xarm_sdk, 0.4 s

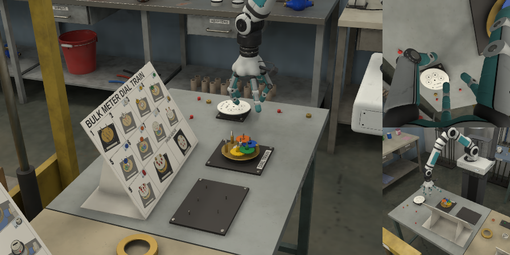R 536 -197 114, 0 0 -100, 97 25 0, 69, tips 0 -42 147, 112 -37 130, 25 35 147, -25 34 147, -112 -37 129. Base. Camera 57 1305 852, 37 -80 -47, -92 -40 -4
arm.set_servo_cartesian([536.2, -197.4, 113.8, -179.9, 0.0, 104.8])
arm.set_gripper_position(371)
arm.move_thumb(0.0, -42.3, 146.8)
arm.move_index(112.1, -36.6, 129.9)
arm.move_middle(25.1, 34.6, 146.6)
arm.move_ring(-25.0, 34.4, 146.6)
arm.move_little(-112.5, -36.7, 129.2)
base.move(0.0, 0.0, 0.0)

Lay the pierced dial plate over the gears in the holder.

arm.set_servo_cartesian([536.3, -199.2, 113.3, -179.9, -0.2, 104.8])
arm.move_thumb(0.0, -42.1, 146.8)
arm.move_index(113.6, -37.2, 128.3)
arm.move_middle(24.8, 34.2, 146.7)
arm.move_ring(-24.7, 34.0, 146.6)
arm.move_little(-111.8, -35.9, 130.1)
base.move(64.5, -67.7, 0.0)
